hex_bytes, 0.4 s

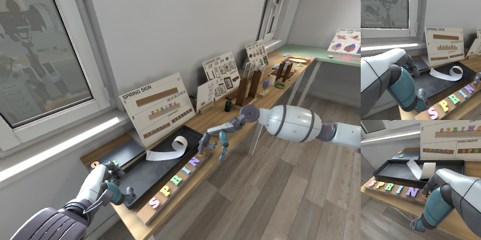R 125 578 505, -28 73 -63, -83 14 54, 55, tips 21 6 153, 21 109 155, 8 55 93. L -180 460 289, 44 78 44, 59 11 -80, 25, tips 24 -27 133, 25 -89 135, 9 -54 93. Base. Camera 633, -2 60 80, 100 3 0

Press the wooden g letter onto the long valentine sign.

8917155B47FF7EE7B788480080080081B7ED804800800800800800800800800800C9E800800800800800800800800800800800800
